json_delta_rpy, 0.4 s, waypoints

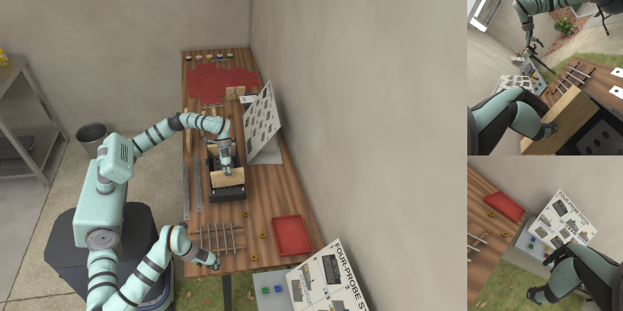R 491 -352 1050, 0 0 -100, 94 -34 0, 31, tips 13 9 104, 13 69 105, 5 37 62. L 599 55 1062, 10 -4 -99, -4 100 -5, 14, tips 12 -25 104, 17 -52 105, 4 -53 106. Base. Camera 523 -783 2026, 9 69 -72, 99 -13 0

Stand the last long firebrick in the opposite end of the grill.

{"right": {"position": {"x": -0.2, "y": -0.1, "z": 0.0}, "thumb": {"thumb_x": 0.0, "thumb_y": 0.1, "thumb_z": 0.0}, "index": {"index_x": 0.0, "index_y": -0.2, "index_z": 0.0}, "middle": {"middle_x": 0.0, "middle_y": 0.3, "middle_z": -0.8}}, "left": {"position": {"x": -7.6, "y": -0.4, "z": -3.8}, "grip": 0.00, "thumb": {"thumb_x": 2.6, "thumb_y": -23.8, "thumb_z": -9.0}, "index": {"index_x": -0.5, "index_y": 13.0, "index_z": -4.9}, "middle": {"middle_x": -0.4, "middle_y": 8.2, "middle_z": -3.5}}, "base": {"forward": 0.0, "left": -0.1, "turn_left": 0.0}}
